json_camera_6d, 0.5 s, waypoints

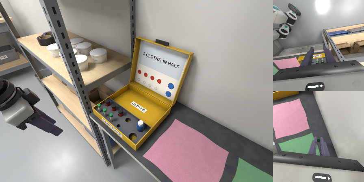R 473 174 410, -12 47 87, 94 -23 26, 14. L -279 121 447, 18 60 78, -74 -44 51, 43. Base. Head 3 41. Camera 550, 0 -75 -66
{"right": {"position": [0.473, 0.174, 0.410], "rotation": [-0.321, -0.851, 0.415, 0.939, -0.229, 0.256], "gripper": 0.014}, "left": {"position": [-0.279, 0.121, 0.447], "rotation": [-0.650, 0.666, -0.366, -0.740, -0.443, 0.506], "gripper": 0.043}, "base": [0.000, 0.000, 0.000], "head": [0.051, 0.720]}

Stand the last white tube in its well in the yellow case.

{"right": {"position": [0.311, 0.109, 0.484], "rotation": [-0.465, -0.810, 0.358, 0.865, -0.331, 0.377], "gripper": 0.010}, "left": {"position": [-0.279, 0.121, 0.447], "rotation": [-0.649, 0.667, -0.365, -0.740, -0.443, 0.506], "gripper": 0.043}, "base": [0.000, 0.000, 0.000], "head": [0.050, 0.720]}
